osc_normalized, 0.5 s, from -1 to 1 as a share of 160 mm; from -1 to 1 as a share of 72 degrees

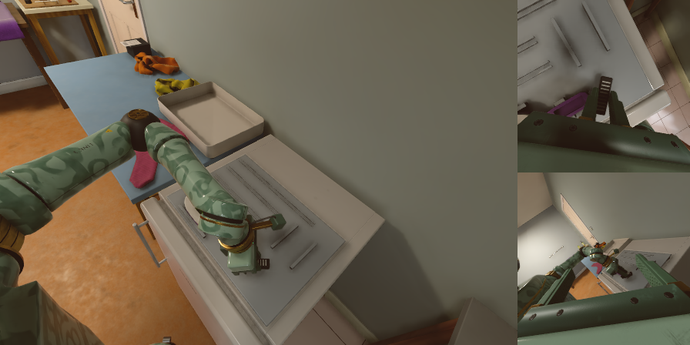R 384 -196 335, 31 95 -5, 87 -30 -39, 110. L 458 109 60, 30 -18 -94, -54 -84 -1, 19. Camera 300 -51 613, 42 53 -74, 84 -54 10

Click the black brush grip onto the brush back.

[0.000, 0.000, 0.000, 0.000, 0.000, 0.000, -1.00, -0.027, 0.383, -0.013, -0.003, 0.004, -0.547, 0.82]
